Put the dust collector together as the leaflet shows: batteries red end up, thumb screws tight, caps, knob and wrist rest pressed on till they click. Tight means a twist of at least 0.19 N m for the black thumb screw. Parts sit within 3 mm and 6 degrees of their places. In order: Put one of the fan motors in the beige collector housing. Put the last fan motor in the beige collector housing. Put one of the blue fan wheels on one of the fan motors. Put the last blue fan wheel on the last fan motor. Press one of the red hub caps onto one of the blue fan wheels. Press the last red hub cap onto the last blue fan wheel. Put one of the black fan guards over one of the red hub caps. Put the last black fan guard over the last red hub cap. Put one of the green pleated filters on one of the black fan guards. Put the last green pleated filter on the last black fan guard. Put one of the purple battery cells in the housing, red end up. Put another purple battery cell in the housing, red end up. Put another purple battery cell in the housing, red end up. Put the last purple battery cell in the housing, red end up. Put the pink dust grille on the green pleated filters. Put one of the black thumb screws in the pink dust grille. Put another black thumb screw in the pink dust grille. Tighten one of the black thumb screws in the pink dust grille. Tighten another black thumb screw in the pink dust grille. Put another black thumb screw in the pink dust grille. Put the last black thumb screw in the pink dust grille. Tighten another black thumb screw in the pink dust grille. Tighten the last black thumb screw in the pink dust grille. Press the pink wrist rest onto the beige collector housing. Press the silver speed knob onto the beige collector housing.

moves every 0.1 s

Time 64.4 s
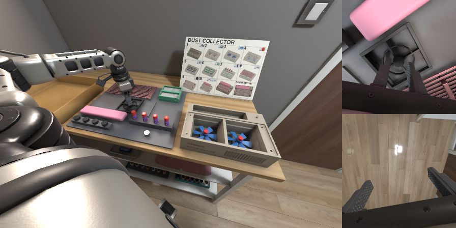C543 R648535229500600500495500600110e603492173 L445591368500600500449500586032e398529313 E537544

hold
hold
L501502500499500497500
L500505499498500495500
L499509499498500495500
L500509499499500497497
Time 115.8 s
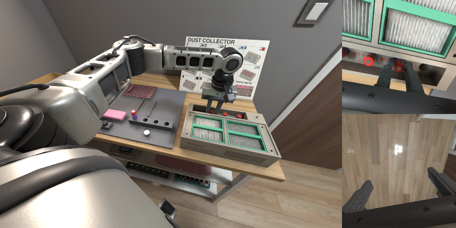C543 R648534229500600500495500600110e603492173 L541585341500600500403500525024e469527339 E537544

hold
L500498500
L500487500
L499475500
L494470500
L485473500e486485501
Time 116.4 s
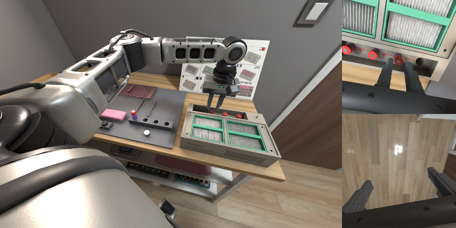C543 R648534229500600500495500600110e603492173 L540576341500600500403500525024e468524339 E537544

L469483500e469490503
L453493500500500500503e454498503
L443498500e445502500
L439500499e440503495
L437500499e438502489
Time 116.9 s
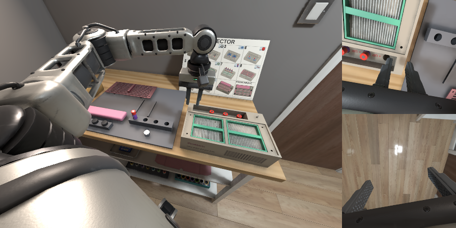C543 R648534229500600500495500600110e603492173 L516571341501600500403500525027e444522339 E537544

L436500500
L437499500
L437499500500499501503
L437500500
L437501500
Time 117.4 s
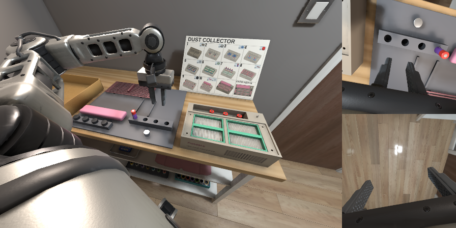C543 R648534229500600500495500600110e603492173 L483571341501600501403500524030e412525327 E537544

L439505499
L445509499
L462515500
L479517500
L492512501
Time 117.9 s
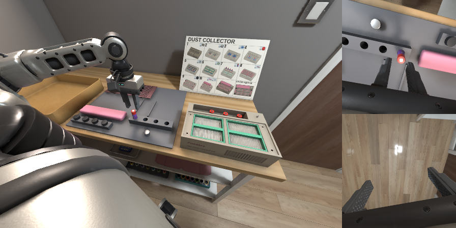C543 R648534229500600500495500600110e603492173 L460576341500600500403500524030e395530309 E537544

hold
hold
hold
L500506500
L500513499
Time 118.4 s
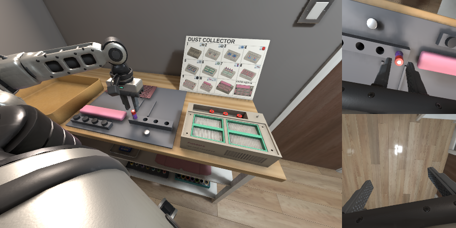C543 R648534229500600500495500600110e603492173 L459579341500600500403500524030e394530309 E537544

L500515499
L500512499500500500493
hold
L500502500
hold
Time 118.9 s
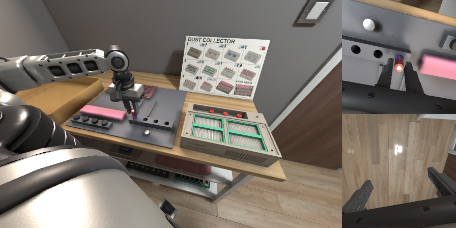C543 R648534229500600500495500600110e603492173 L459583340500600500403500524023e394530308 E537544

L500500500500500500485
hold
L500498500
L500487500
L500474500
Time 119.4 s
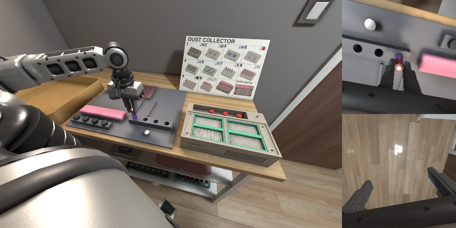C543 R648534229500600500495500600110e603492173 L459580340500600500403500524017e394530308 E537544

L503466501
L509464501
L523473501
L538485502
L551493503e538488537
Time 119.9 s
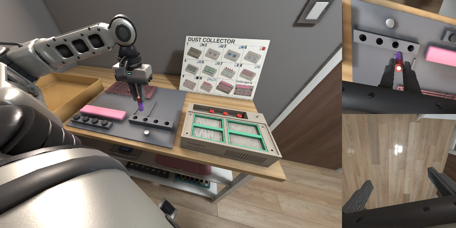C543 R648534229500600500495500600110e603492173 L471566341499600500403499524017e402527318 E537544

L559495504e547485539
L562495504
L562496503
L562497503
L562498504500501499500
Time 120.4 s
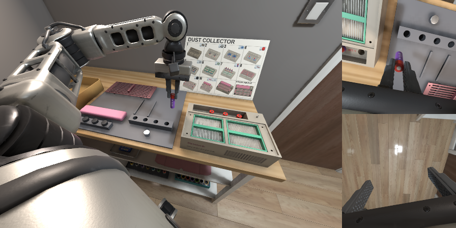C543 R648534229500600500495500600110e603492173 L503564343499600500403499524017e430521336 E537544

L561499504
L559499503e555493509
L548500503e546494504
L535500503e533496501
L518500502
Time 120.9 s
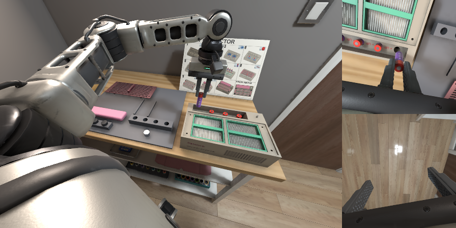C543 R648534229500600500495500600110e603492173 L528564344499600500403499525017e456519340 E537544

L506500501
hold
hold
L499510500
L499520500
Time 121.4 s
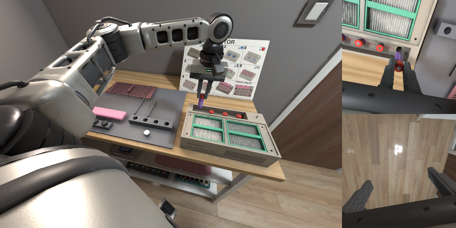C543 R648534229500600500495500600110e603492173 L529567345500600500403500525017e457519340 E537544

L499521500
L500516500
L499512500
L500510500
L500511500
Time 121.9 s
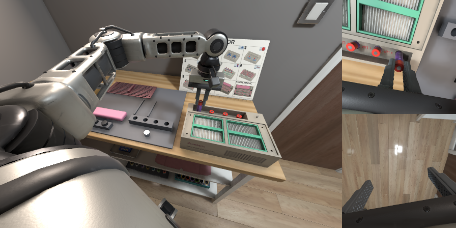C543 R648534229500600500495500600110e603492173 L529575344500600500403500525017e456523340 E537544

L500514500
L500517500
L500517500
L500516500
L500514500
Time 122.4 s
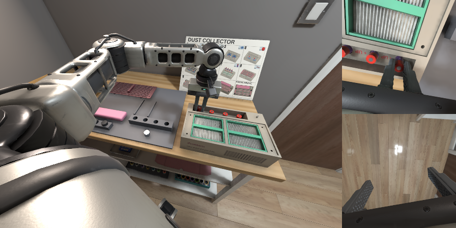C543 R648534229500600500495500600110e603492173 L529583344500600500403500525017e456527341 E537544

L500509500
hold
L500500500
hold
L500500500500500500510
L500500500500500500507
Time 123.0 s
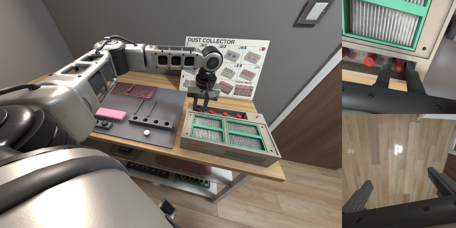C543 R648534229500600500495500600110e603492173 L528585344500600500403500525026e456528341 E537544

L500498500
L500487500
L499474500e499485499
L495470503
L488474508
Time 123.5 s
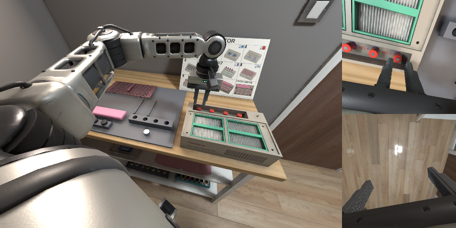C543 R648533229500600500495500600110e603492173 L527574345500600500403500525024e455522340 E537544

L475485518
L462498526
L453505532
L449506534
L448505535e462501491
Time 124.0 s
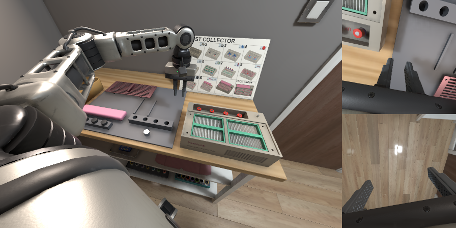C543 R648533229500600500495500600110e603492173 L505573360500600500403500525024e438524338 E537544

L448505535
L448505536
L448507536
L448506536
L448506535500499501500
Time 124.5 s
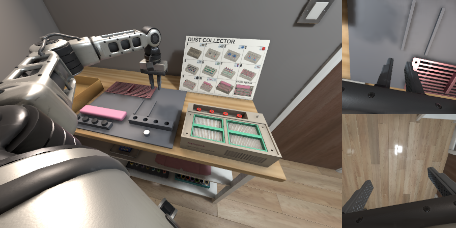C543 R648534229500600500495500600110e603492173 L477577379500600500403500525024e423526333 E537544

L448505535
L448505535e492499495
L448505535
L449506535501500500503
L452509534
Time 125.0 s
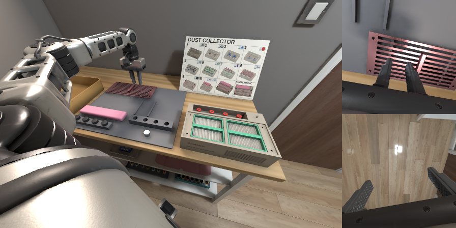C543 R648534229500600500495500600110e603492173 L450580398501600500403501524027e420527332 E537544

L457513530
L470518521
L484521511
L495514505
hold
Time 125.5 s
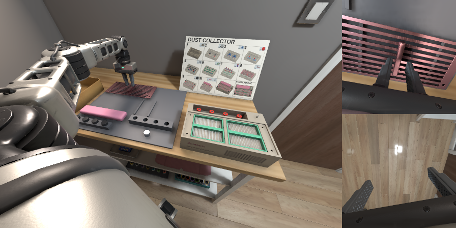C543 R648534229500600500495500600110e603492173 L438588406500600500403500524027e426530334 E537544

hold
L501500500
L500501500
L501506499
L502511498
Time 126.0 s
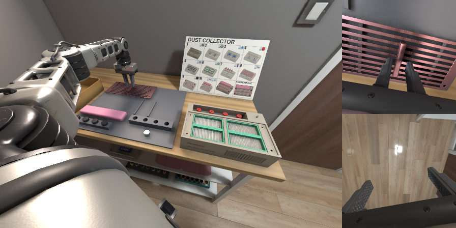C543 R648534229500600500495500600110e603492173 L439590405500600500403500524027e426531334 E537544

L502513499
L501511500500499500490
L500507500
L500503500500500500500
hold
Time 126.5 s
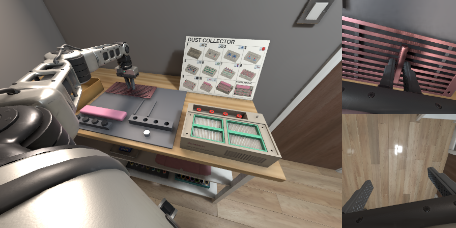C543 R648534229500600500495500600110e603492173 L439594405500600500403500523017e426532334 E537544

L500500500500500500483
hold
L501498499
L503487498
L507475495
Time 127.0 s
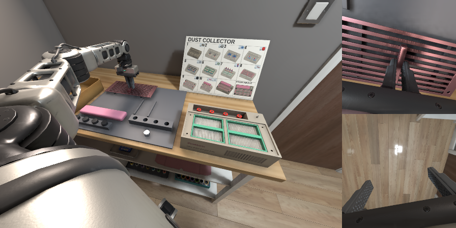C543 R648534229500600500495500600110e603492173 L440590404500600500403500523011e425532334 E537544

Re500500500 L519469484e485486493
L532470472
L543476464
L547483461
L549487460
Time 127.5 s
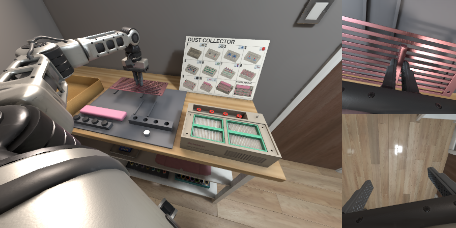C543 R648534229500600500495500600110e603492173 L459578388499600501403499523011e417527330 E537544

L550488459499501499500
L551490459e506496503
L551492459e511494506
L551494459
L550496458
